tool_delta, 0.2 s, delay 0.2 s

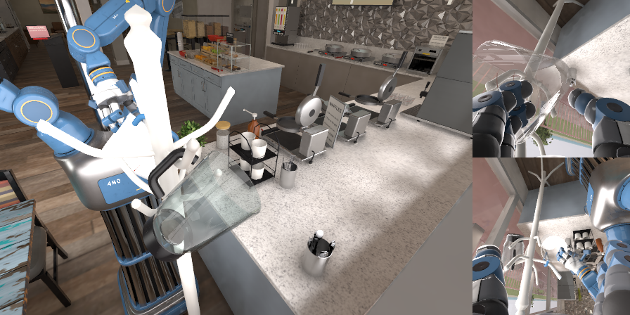R -573 98 376, 47 87 16, -32 0 95, 115, tips 0 -72 116, 15 70 117, -15 70 117. L -288 271 568, 46 82 -32, 22 25 94, 40, tips 0 32 116, 15 -30 117, -15 -31 117. Camera 1749, 1 56 83, 100 -2 0

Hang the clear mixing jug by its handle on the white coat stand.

R500500500 L504494469500500500501t500501500i500500500m500499500
